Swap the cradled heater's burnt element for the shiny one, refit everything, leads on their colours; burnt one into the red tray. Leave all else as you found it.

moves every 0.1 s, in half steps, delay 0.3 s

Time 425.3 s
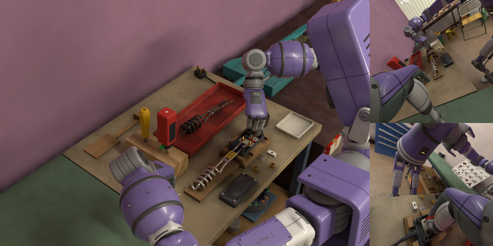C540 R562753544500600498504498400001t515535624i516557625m507545562r490543556e630703569 L491736457500600501451500413066t515508624i516398625m506457574r490460566e514699376

R501502497
R502502499
R503502501
hold
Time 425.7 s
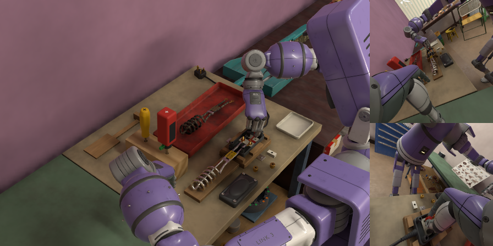C540 R561753543500600498504498400001t515535624i516557625m507545562r490543556e629704569 L491736457500600501451500413066t515508624i516398625m506457574r490460566e514699376

R501502502
R498504501e500492500
Re497494499
hold
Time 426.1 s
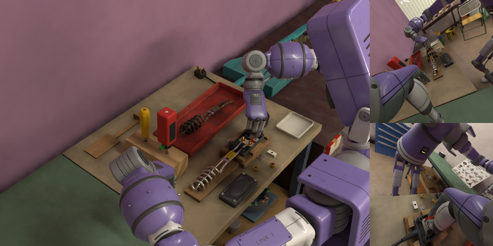C540 R562754543500600498504498400001t515535624i516557625m507545562r490543556e630704569 L491736457500600501451500413066t515508624i516398625m506457574r490460566e514699376

hold
hold
R500504500
R500506500
